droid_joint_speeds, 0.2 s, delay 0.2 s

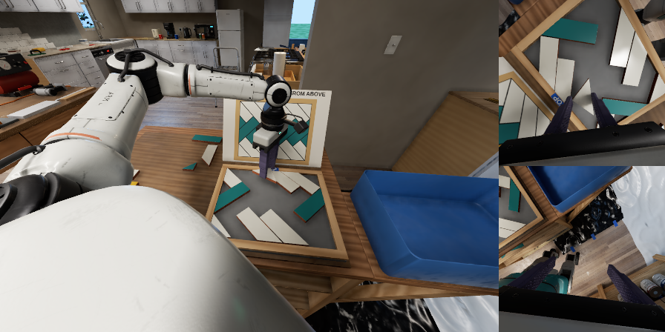R joints -7 138 40 121 -36 85 -131, 300 -223 308, 0 0 -100, 0 -100 0, 128. L joints 109 57 -113 98 100 -83 -40, 468 320 95, -2 0 -100, -98 -20 1, 46. Torso joints 396. Base. Head 46 42. Camera 128 60 492, 52 53 -67, 72 -70 0

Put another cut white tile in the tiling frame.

[-0.01, 0.00, -0.01, 0.02, -0.01, -0.03, 0.01, 0.00, -0.34, -0.87, 0.14, -1.14, 0.10, 0.02, -0.66, 0.72, 0.009, 0.000, 0.000, 0.00, 0.00, 0.00]
